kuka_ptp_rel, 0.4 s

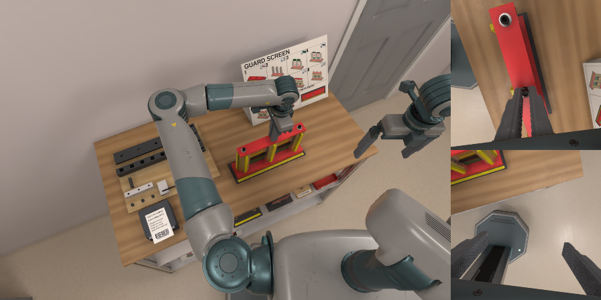R joints 108 47 -74 136 -60 101 -87, 380 -204 379, 0 0 -100, 0 -100 0, 128. L joints 94 27 -92 111 -87 89 -169, 539 77 212, 0 0 -100, 96 29 0, 12. Torso joints 787. Base. Camera 24 229 1084, 46 3 -89, 1 -100 -3

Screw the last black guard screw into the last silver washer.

L: PTP_REL {A1 0.05, A2 -0.05, A3 0.07, A4 -0.19, A5 0.32, A6 0.13, A7 -0.27}
L: GRIP(26.7)
